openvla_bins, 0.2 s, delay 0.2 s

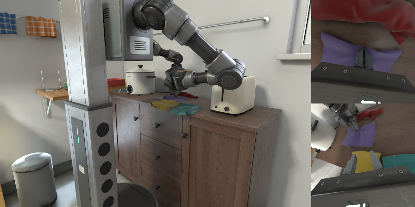R 116 -77 1160, 9 37 92, 88 41 -25, 40. L 153 -53 1400, 0 97 23, 70 16 -70, 3. Base. Camera 1080, -1 -97 -23

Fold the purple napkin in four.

128 128 128 128 128 128 92 128 124 127 128 128 128 6 128 128 128
